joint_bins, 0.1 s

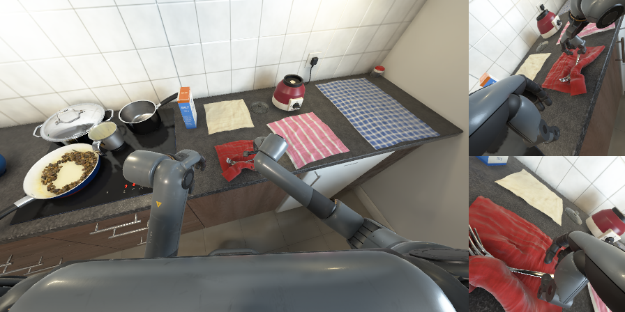R joints 13 31 -41 110 3 -73 52, 540 -124 925, 0 0 -100, 100 -1 0, 8, tips 17 29 107, 25 64 109, 6 44 75, -13 40 66. L joints -17 -2 -29 144 -7 -92 -5, 392 121 1033, 1 0 -100, -92 38 -1, 40, tips 17 -18 123, 26 -75 125, 6 -75 124, -15 -75 121. Torso joints 777. Base. Head -2 55. Camera 122 -2 1521, 57 -2 -82, -3 -100 0

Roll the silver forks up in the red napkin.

128 134 131 133 137 130 119 23 128 128 128 128 128 128 128 128 128 128 128 128 128 128 128 128 128 128 128 106 128 128 128 128 128 128 128 128 128 128 128 128 128 128 128 128 128 128
